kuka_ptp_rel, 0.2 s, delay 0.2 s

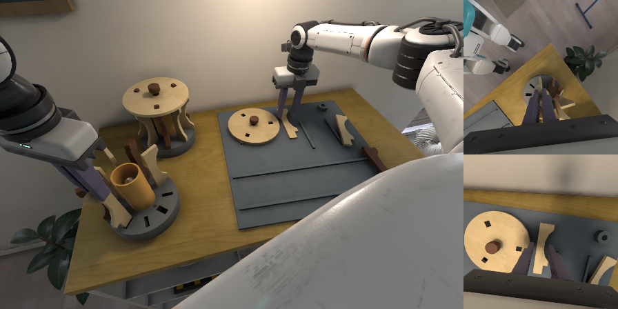R joints 87 54 -104 50 99 -76 19, 538 -525 49, 0 0 -100, -40 -92 0, 37. L joints 109 23 -103 99 107 -82 25, 434 62 190, 0 0 -100, 74 67 0, 7. Torso joints 379. Base. Head -32 50. Camera 135 -41 533, 54 -34 -77, -53 -85 0

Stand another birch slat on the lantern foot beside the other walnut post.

R: PTP_REL {A1 -0.75, A2 -0.25, A3 0.14, A4 -0.41, A5 0.06, A6 0.58, A7 -0.16}
L: PTP_REL {A1 -0.90, A2 0.05, A3 -0.48, A4 0.31, A5 -0.98, A6 0.78, A7 0.26}
L: GRIP(0.0)
